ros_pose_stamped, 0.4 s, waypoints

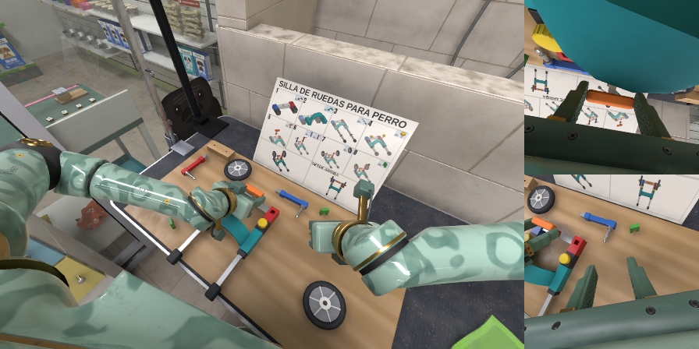R 387 -16 161, 53 28 -80, 41 -91 -5, 42. L 454 192 81, 74 -18 -64, 25 97 1, 63. Base. Head 22 50. Camera 135 29 597, 59 24 -77, 38 -93 0
right_pose: {position: {x: 0.3867, y: -0.0163, z: 0.1614}, orientation: {x: -0.929, y: -0.189, z: -0.304, w: 0.090}}
right_gripper: {position: 0.0419}
left_pose: {position: {x: 0.4540, y: 0.1918, z: 0.0809}, orientation: {x: 0.114, y: 0.899, z: -0.049, w: 0.420}}
left_gripper: {position: 0.0629}
base: {forward: 0.0000, left: 0.0000, turn_left: 0.000}
head: {pan: 0.385, tilt: 0.876}

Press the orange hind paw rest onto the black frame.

right_pose: {position: {x: 0.4271, y: 0.0227, z: 0.1686}, orientation: {x: -0.887, y: -0.174, z: -0.372, w: 0.210}}
left_pose: {position: {x: 0.4416, y: 0.2005, z: 0.1166}, orientation: {x: 0.114, y: 0.901, z: -0.050, w: 0.416}}
left_gripper: {position: 0.0862}
base: {forward: -0.0002, left: -0.0001, turn_left: 0.000}
head: {pan: 0.382, tilt: 0.876}
